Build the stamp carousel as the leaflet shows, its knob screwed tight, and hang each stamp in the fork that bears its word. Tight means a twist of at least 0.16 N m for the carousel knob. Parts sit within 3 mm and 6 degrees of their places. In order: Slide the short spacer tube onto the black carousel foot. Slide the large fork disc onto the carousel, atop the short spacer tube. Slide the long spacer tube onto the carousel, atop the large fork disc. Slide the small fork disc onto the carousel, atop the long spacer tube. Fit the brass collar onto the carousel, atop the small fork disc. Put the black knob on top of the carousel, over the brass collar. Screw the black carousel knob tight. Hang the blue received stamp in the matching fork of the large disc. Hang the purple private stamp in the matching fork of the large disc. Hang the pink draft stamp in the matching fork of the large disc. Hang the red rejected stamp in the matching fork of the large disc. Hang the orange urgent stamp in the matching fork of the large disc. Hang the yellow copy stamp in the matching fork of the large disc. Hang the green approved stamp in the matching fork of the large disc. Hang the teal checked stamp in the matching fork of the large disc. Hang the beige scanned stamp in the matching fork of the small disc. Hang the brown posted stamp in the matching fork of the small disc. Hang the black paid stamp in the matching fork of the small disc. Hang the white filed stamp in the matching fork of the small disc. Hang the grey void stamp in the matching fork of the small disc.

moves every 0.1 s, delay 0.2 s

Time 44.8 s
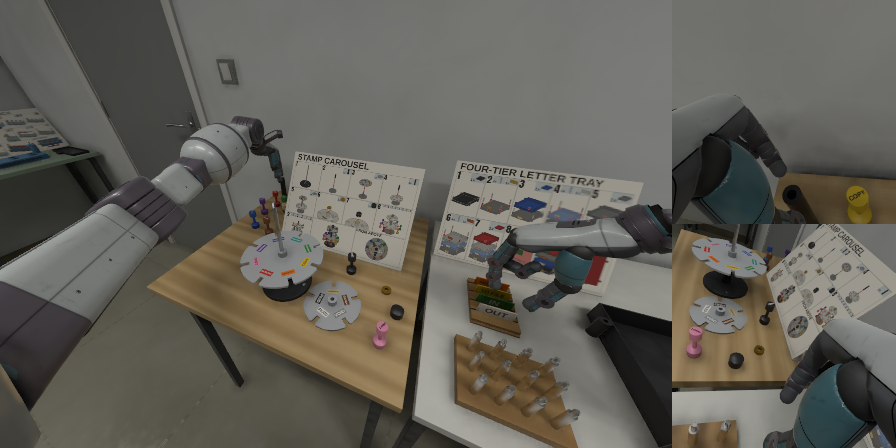C534 R581580319488599491439500579020t521530653i522586655m509555592e662544208 L442595484521598502512500401024t521473653i522411654m509446593e407556345 E522535

L501502500t500489500i501510501
Lt500491500i501510501
L500500500t500497500i500504500
Lt500501500i500502500
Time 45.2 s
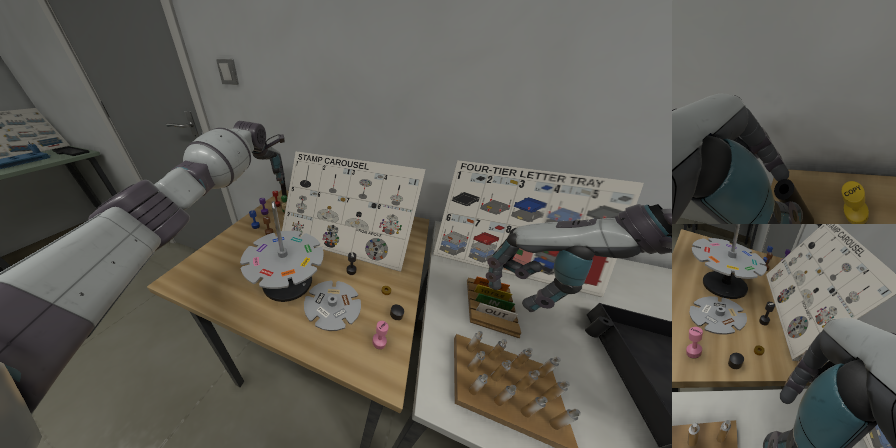C534 R581580319488599491439500579020t521530653i522586655m509555592e662544208 L443598484521598502512500401010t521462653i523419655m509446593e407558345 E522535

Lt501492497i502511497m500500498
Lt502481494i503520494m500501496
L500499500t503475491i505525490
L500494499i504524491m500500496
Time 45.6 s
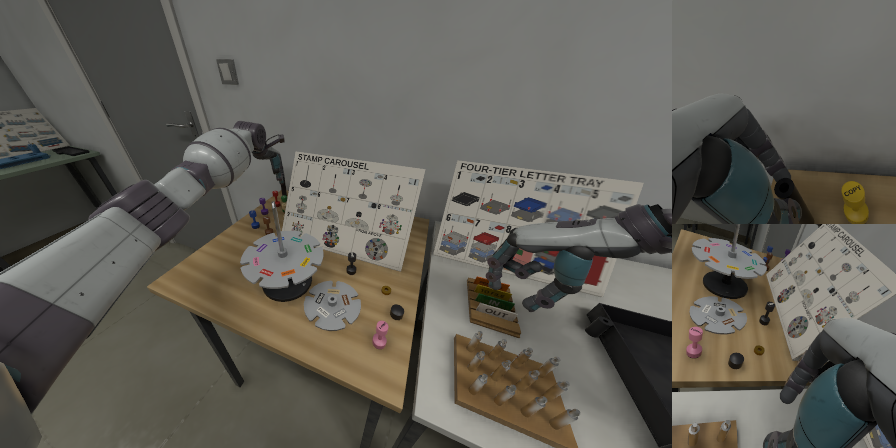C534 R581580319488599491439500579020t521530653i522586655m509555592e662544208 L443598484521598502512500401006t521461653i524423655m509446592e407558345 E522535

L499487499500501500500m500500496
L496477496500502500500t502475492i503524491m500500496e492489499
L493468492500504500500m500500496e486486497
L490459486500506500500t502477492i504523491m500500496
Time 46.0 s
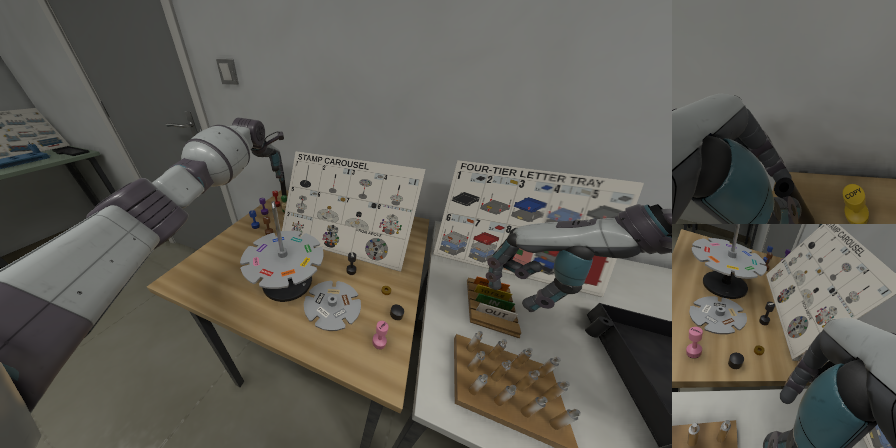C534 R581580319488599490439500579020t521530653i522586655m509555592e662544208 L442594483521598502511500401004t522460652i524425655m509446587e407557345 E522535

L489455480500507500500t502479493i504522492m500500496
L490457472500508500500t502481494i504520493m500500496
L492462466499509499500t501482494i503519493m500499497
L495468460499509499500t501483495i502518494
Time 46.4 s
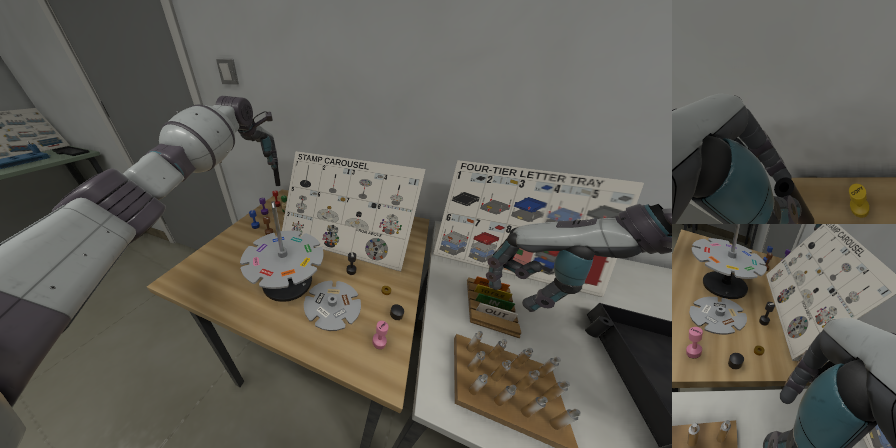C534 R581580319488599491439500579020t521530653i522586655m509555592e662544208 L438576476520598501502501400004t522459653i524424655m509446582e398551343 E522535

L499473455499508500500i502517494m500498499e463496480
L503478452499508500500t502484495e463495478
L505482450498507499500i503516495
L507485450498507499500t501483495
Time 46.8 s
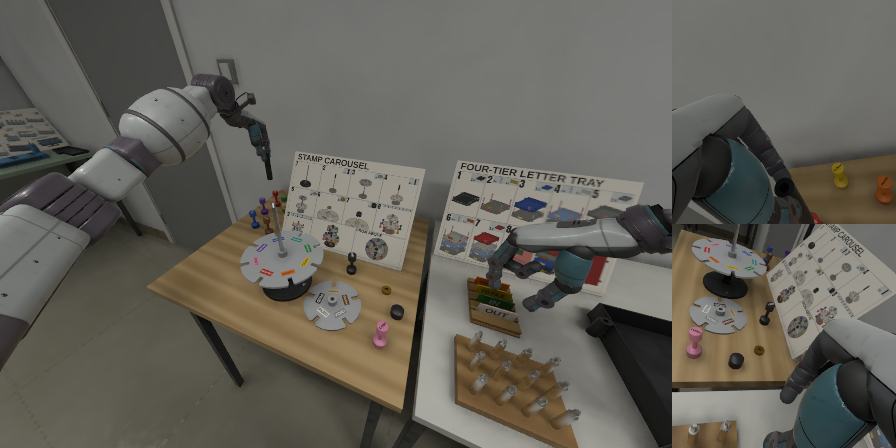C534 R581579319488599491439500579020t521530653i522586655m509555592e662544208 L437563458520598499490501400005t522460653i524424655m509444579e383550335 E522535

L508485450498507499500
L510486450498507499500
L511485450498506499500
L512485450498506500500
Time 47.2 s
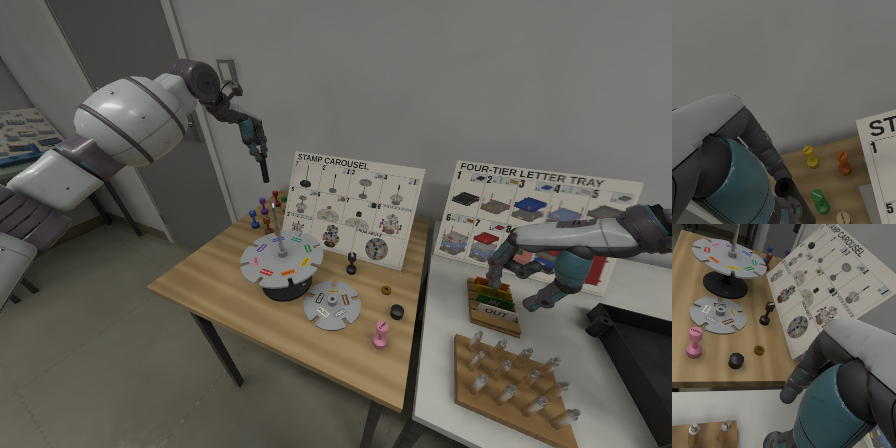C534 R581579319488599491439500579020t521530653i522586655m509555592e662544208 L440556436520598497481501402005t522460653i524424655m509444579e368549324 E522535

L513484451499507500500
L514483452499507499500e482490482
L515482453498507499500t501485495i502516495
L516480453498507499500
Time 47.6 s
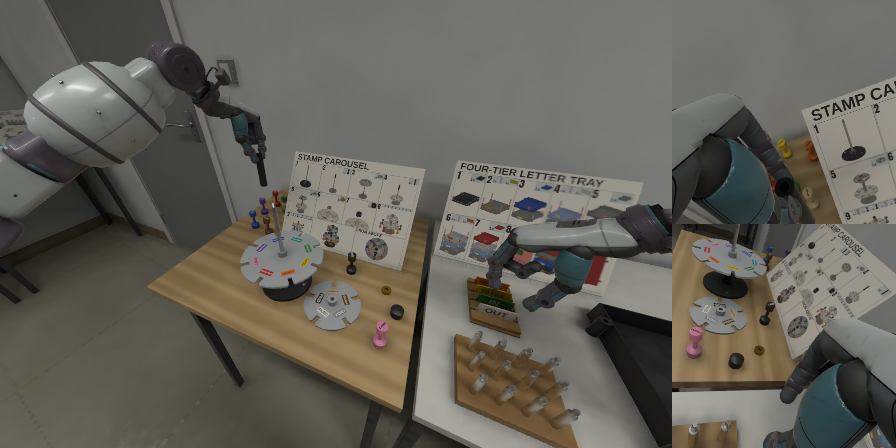C534 R581580319488599491439500579020t521530653i522586655m509555592e662544208 L445549415519598496472501404005t522460653i524424655m509444579e359547316 E522535

L517481453498507500500
L518480454499507500500t501484495
L519480455499507499500
L521480455498508499500t501483495i503518494
